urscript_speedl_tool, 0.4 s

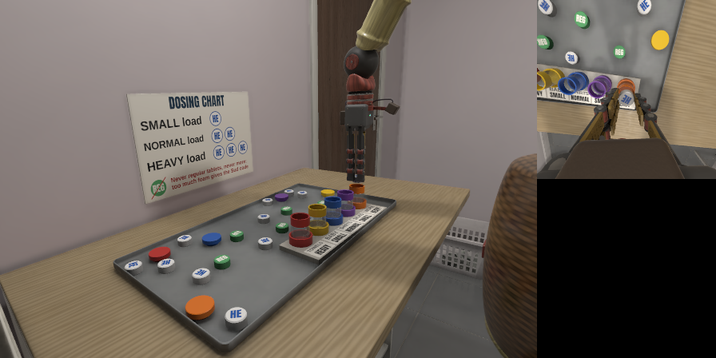R 232 200 768, 0 100 0, 52 0 85, 30. Camera 316, -1 26 97, 100 5 0

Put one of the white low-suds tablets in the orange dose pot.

speedl(in_tool([0.001, -0.004, 0.036, 0.00, -0.01, 0.00]), a=5)
rq_move(171)
